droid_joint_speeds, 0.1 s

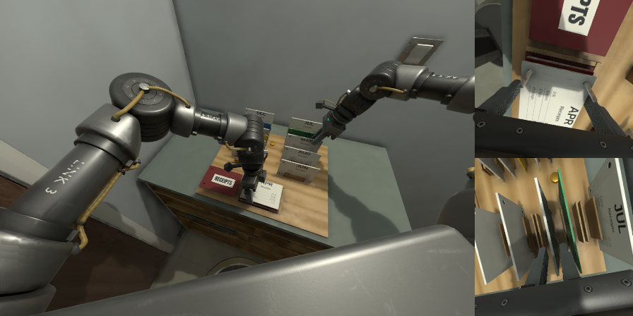R joints 108 60 -119 94 -60 15 66, 543 -428 133, 15 26 -95, 87 -50 0, 20. L joints 96 -18 -115 85 -56 10 -105, 409 -134 50, -7 -11 -99, 86 -50 0, 104. Torso joints 801. Base. Camera 125 -14 611, 62 -11 -78, -18 -98 0

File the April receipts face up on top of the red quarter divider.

[-0.04, -0.01, 0.00, -0.02, 0.03, -0.01, -0.01, 0.82, -0.04, -0.01, -0.03, -0.03, 0.02, -0.02, -0.02, 0.14, 0.000, 0.000, 0.000, 0.00]
